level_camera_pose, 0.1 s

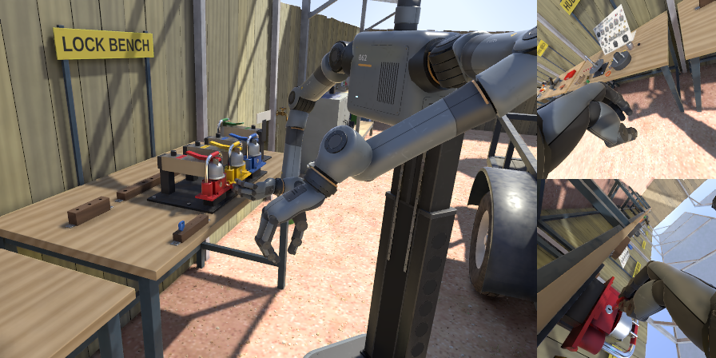R -99 499 1335, -95 -10 29, -29 0 -96, 0, tips 16 38 123, 24 53 126, 6 55 125, -13 47 121. L 38 366 659, 0 100 0, 97 0 26, 24, tips 17 -27 124, 25 -67 125, 6 -67 125, -14 -67 121. Base. Camera 1437, 1 33 95, 100 -3 0
R475625584405490529471500404000t500500500i500500500m500500500r500500500 L509592415500600500597500526024t500500500i500500500m500500500r500500500 B500500500

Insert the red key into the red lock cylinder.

R474625584404490527473497404000t506530485i498478489m500488494 Li500499500
